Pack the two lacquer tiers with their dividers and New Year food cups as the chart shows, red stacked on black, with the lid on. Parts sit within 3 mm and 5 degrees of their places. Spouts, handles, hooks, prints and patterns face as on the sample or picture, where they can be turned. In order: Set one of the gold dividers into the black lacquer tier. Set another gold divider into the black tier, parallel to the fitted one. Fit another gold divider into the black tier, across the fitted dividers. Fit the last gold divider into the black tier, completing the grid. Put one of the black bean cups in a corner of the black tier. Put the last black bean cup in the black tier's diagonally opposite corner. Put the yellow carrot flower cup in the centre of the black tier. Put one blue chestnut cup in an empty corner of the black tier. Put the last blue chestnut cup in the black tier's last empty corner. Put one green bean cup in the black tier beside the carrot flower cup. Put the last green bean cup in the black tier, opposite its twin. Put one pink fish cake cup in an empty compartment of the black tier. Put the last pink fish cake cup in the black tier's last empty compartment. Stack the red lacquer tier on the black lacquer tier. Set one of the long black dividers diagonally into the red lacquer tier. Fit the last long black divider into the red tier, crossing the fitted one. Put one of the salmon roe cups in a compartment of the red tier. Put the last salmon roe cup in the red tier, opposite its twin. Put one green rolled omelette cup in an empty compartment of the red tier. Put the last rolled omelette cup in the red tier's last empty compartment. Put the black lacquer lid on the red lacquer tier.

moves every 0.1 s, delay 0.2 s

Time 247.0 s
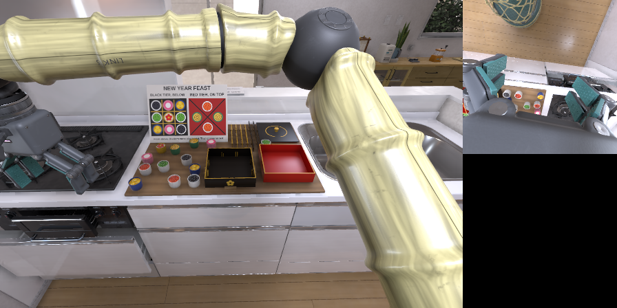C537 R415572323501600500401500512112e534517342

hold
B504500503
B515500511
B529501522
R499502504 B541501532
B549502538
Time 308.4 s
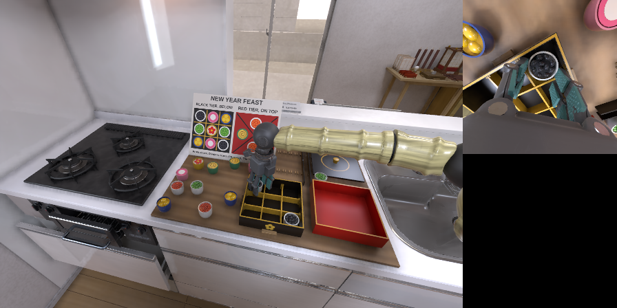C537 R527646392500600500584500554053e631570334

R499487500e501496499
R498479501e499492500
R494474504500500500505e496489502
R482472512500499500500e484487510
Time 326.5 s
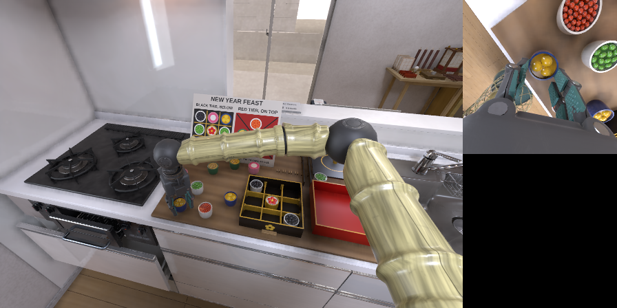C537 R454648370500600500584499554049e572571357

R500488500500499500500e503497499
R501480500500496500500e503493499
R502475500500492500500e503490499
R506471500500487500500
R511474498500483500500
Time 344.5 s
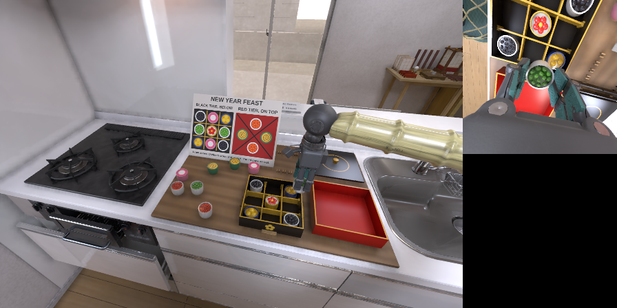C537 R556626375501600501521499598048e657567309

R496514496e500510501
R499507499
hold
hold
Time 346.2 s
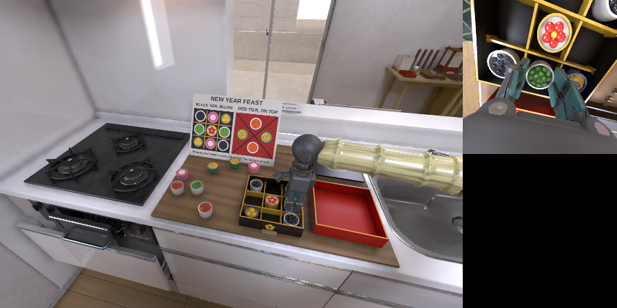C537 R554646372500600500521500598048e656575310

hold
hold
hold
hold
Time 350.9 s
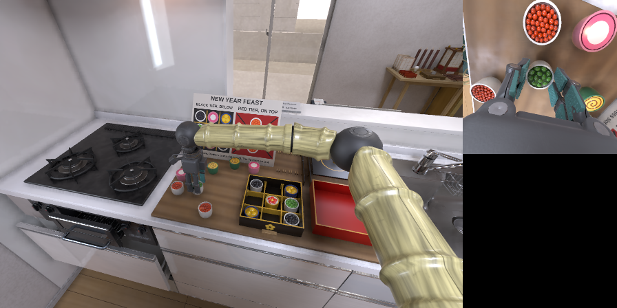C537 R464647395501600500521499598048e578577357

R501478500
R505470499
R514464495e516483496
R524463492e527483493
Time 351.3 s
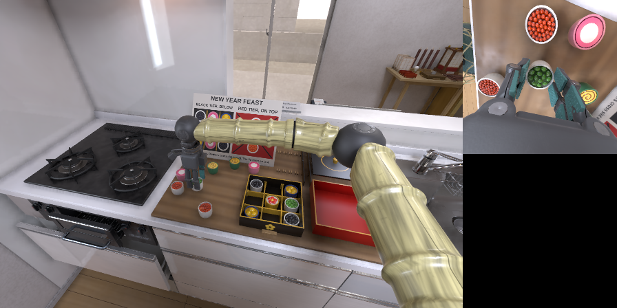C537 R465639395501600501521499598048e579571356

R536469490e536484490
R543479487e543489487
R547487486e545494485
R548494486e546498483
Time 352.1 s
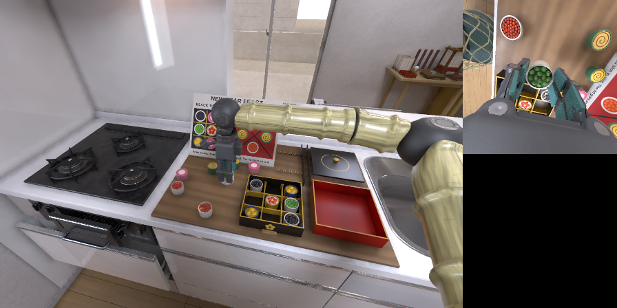C537 R501624385500600501521499598048e614564344

R540511488
R531516491
R518516494
R507512497
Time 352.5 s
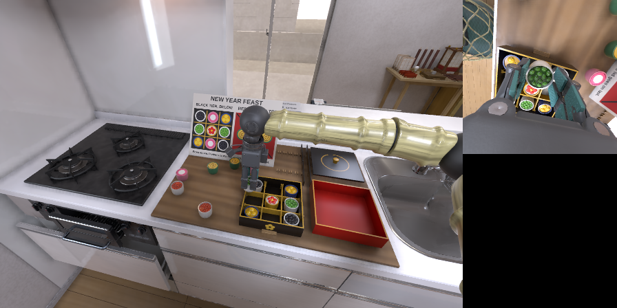C537 R518628380500600501521499598048e630567335

R501506499
hold
hold
R499504501
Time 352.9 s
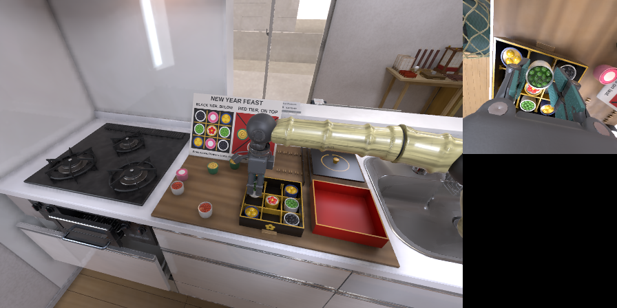C537 R520632379501600500521500598048e632568333

R499509501
R499514500
R500517500
R500518500e501512500
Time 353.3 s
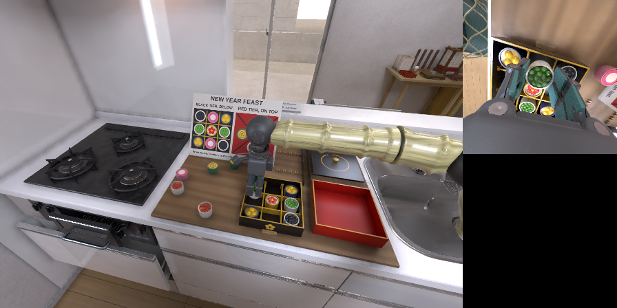C537 R520635380501600500521499598048e632570334

R500518500e499513501
R500516500
R499513500
R499510499
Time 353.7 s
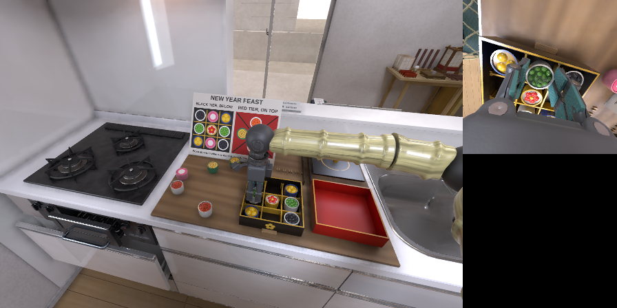C537 R520642380501600500521500598048e631574334

R500505500500500500505
R500502500
hold
hold
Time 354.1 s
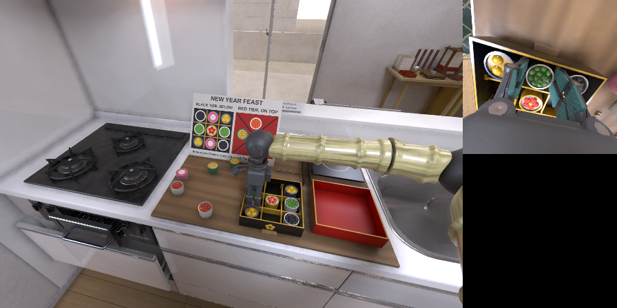C537 R520646380501600500521500598053e631576334

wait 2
R500494500
R499487500
R496478501500502500500
R491472504500505500505
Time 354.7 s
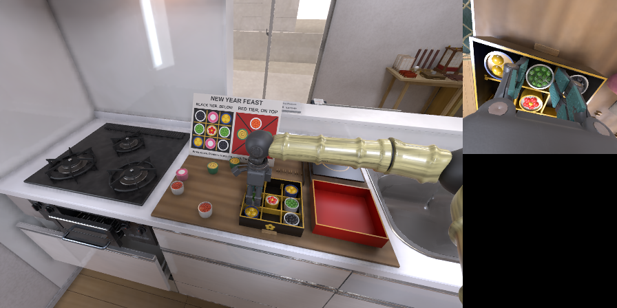C537 R520645380501600500521500598053e631575334

R478472510500509500500e482488512
R464476517500512500500e467492521
R454484522500512500500
R450490523500512500500
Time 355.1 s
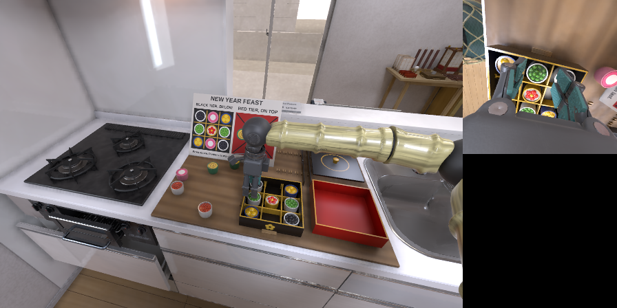C537 R515634382500600501528499596058e627570337

R450493522500512500500
R450496523501512500500e451500521
R450499524501512500500
R450500524501511500500
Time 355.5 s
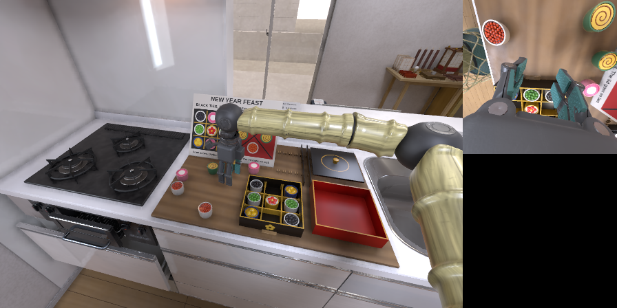C537 R495629391501600499546500589058e607567348

R449500524501511500500
R449502523501512500500
R450505523501512501500e448505509
R452508523501512501500e448510507
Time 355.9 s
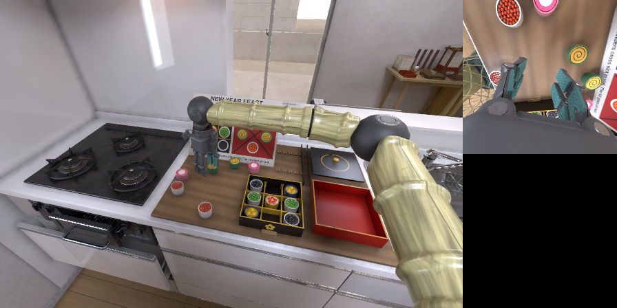C537 R470629403501600499562500578058e577567357

R458512520501511500500
R465515516502510500500
R478516510502508500500
R491513505501505501500
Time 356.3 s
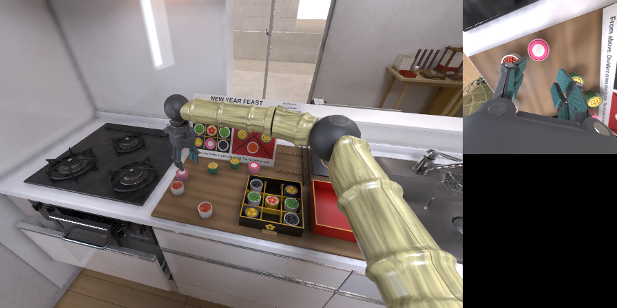C537 R450633412501600499575500566058e556571358

R498508503
hold
hold
hold
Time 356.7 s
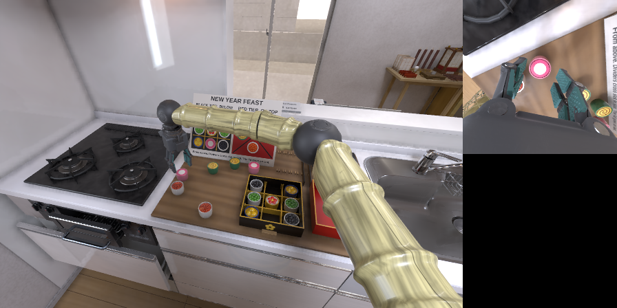C537 R445637414500600500579500561058e552573359

R500505500
R500511500
R500516500
R500518500
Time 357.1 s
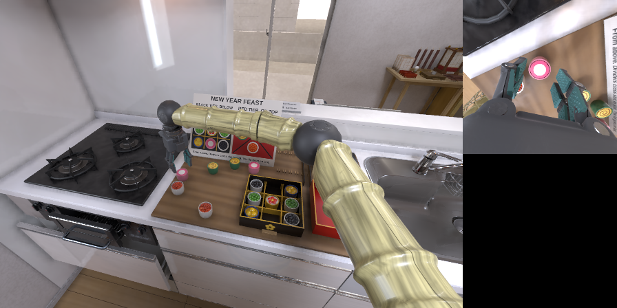C537 R445638414500600500579500561058e553573359

R500517500
R500513500
R500507500
hold
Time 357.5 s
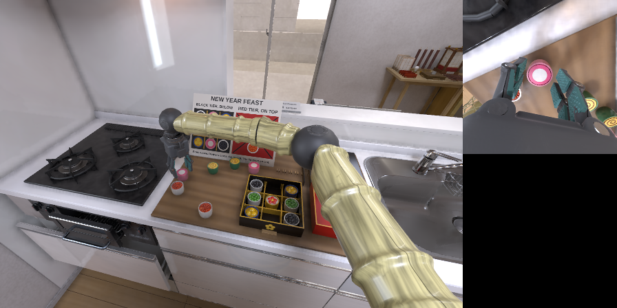C537 R445645414500600500579500561058e552577359

R500500499
R500500499500500500489
R500500500
hold
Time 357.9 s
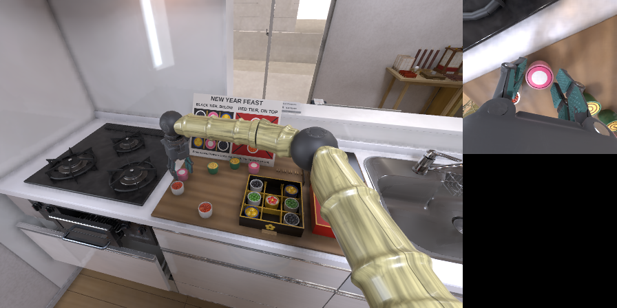C537 R445647414500600500579500561058e552578359

hold
hold
hold
R500494500
R501487501
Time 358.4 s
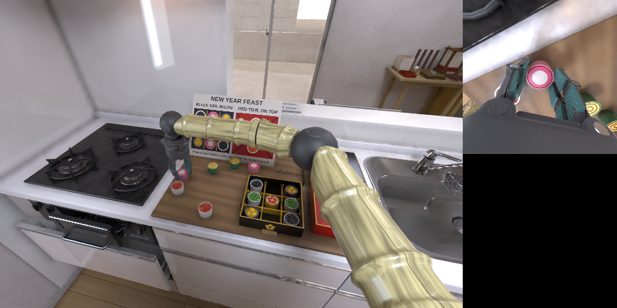C537 R445647414500600500579500561048e552578359

R503477500500503500500
R507469498500506500500
R518464495500509500500
R530465492500512500500
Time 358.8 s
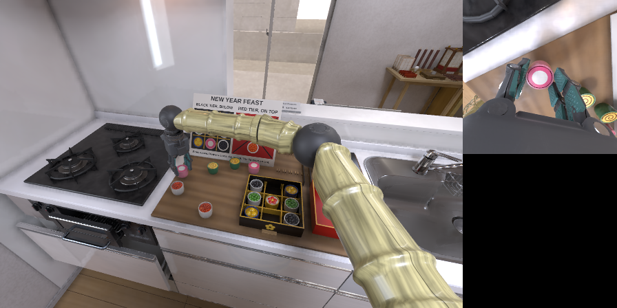C537 R447638414500600501582500558048e555572359

R541471491500513500500e544485496
R547479489499513500500e549489494
R550486488499513500500e551492492
R550490488499513500500e551495490
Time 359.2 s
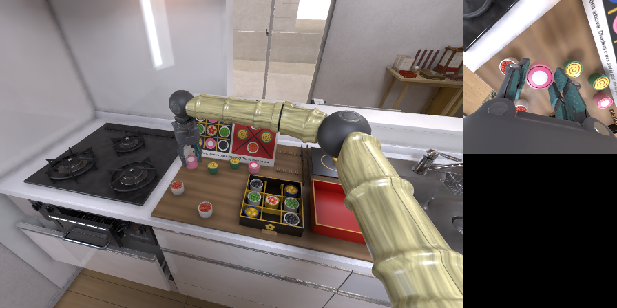C537 R461626411500600501590500544048e567566358

R551494488499512499500
R552496488499511499500
R552498487499511500500
R552499487499511500500e548500482
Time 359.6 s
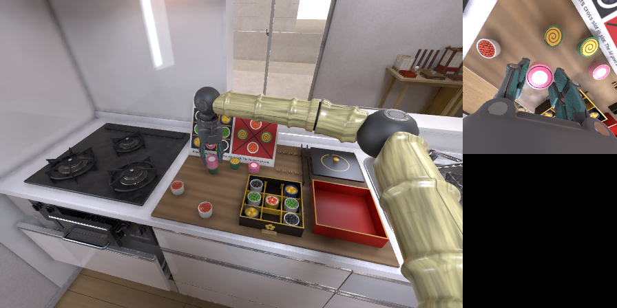C537 R486622405500600501597500524048e594562352

R552501487499511499500e547502480
R552503488500512499500e546501478
R552503488500512499500e545501476
R552504487499511500500e543503475
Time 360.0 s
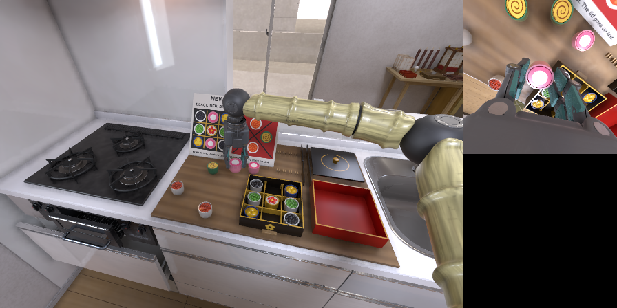C537 R505622400500600501600500510048e610562346

R551506487499511500500e542503473
R550509488499512500500e539505473
R543512489499511499500
R533515492499510499500
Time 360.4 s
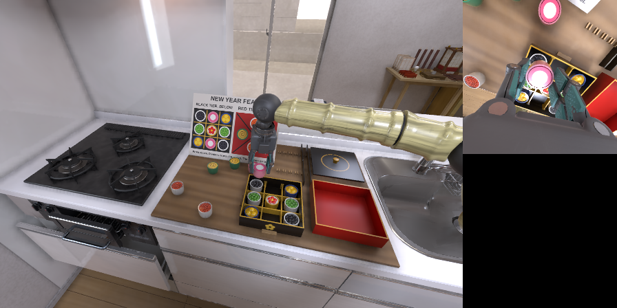C537 R531625395500600501599500490048e634564331

R519515496500507500500
R508512498500503500500
R501507499
hold
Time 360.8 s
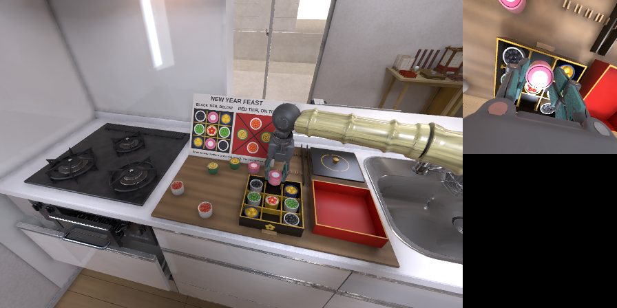C537 R540631392500600501598500479048e641567326

hold
hold
R500503500
R500509500
R499514500
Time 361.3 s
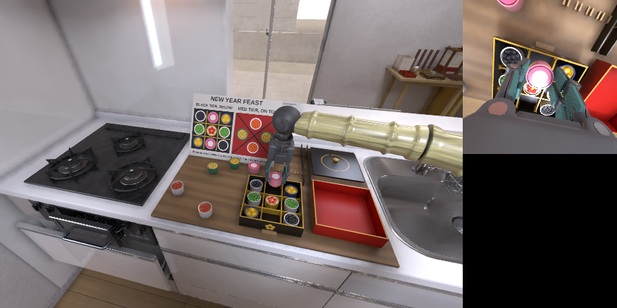C537 R541632392500600501598500479048e641567326

R499517501
R500518501e500512501
R500518500
R500516499
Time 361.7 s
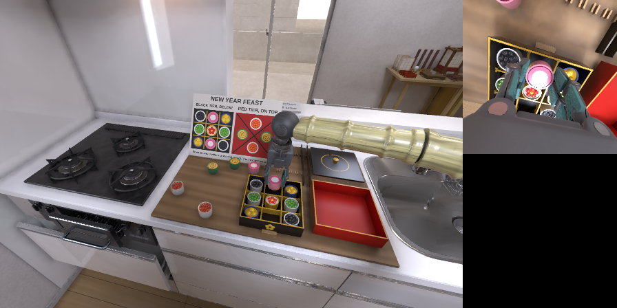C537 R540638393500600500598500479048e641569326

R499513499
R499508500
R499505500500500500505
R500503500
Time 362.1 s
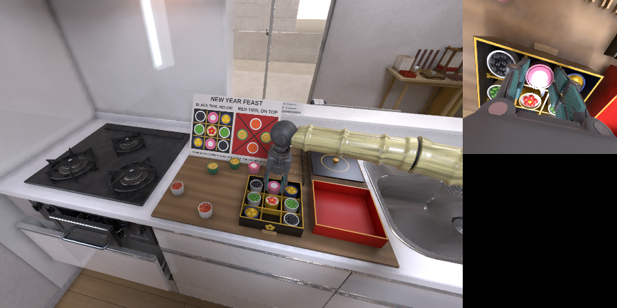C537 R540645393500600500598500479048e641573327

hold
hold
hold
hold
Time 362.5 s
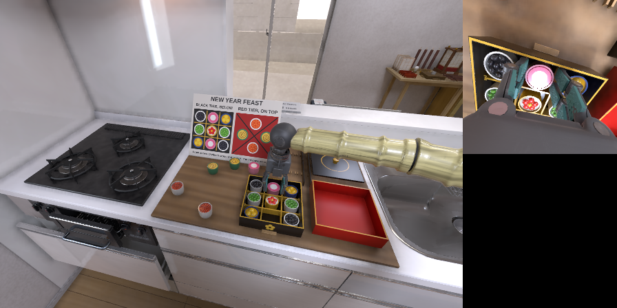C537 R541647393500600500598500479053e641574327

R500495500
R500489500
R499482501
R497476504500500500505
R492474514e491490507
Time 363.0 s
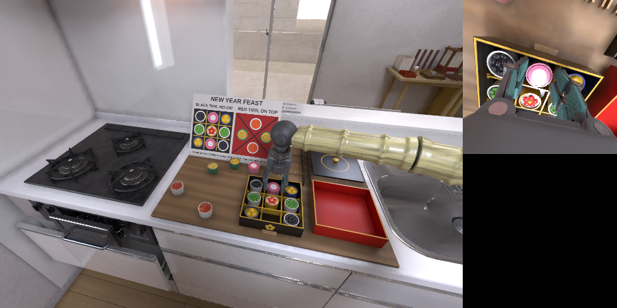C537 R541644393500600500598500479053e641573327

R486476526e481492515
R481484536e473495521
R478492542e466497525
R478500543e464501525
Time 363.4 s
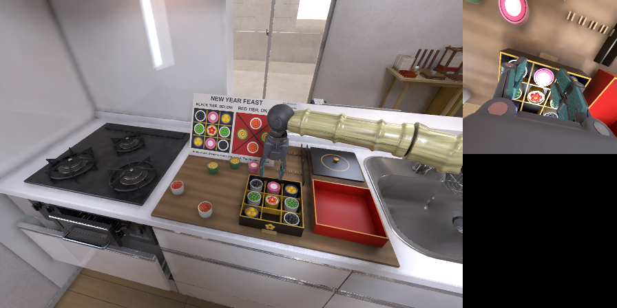C537 R536632401500600500598500479058e636568330

R478503543e463504524
R481508536
R485511529
R492512518
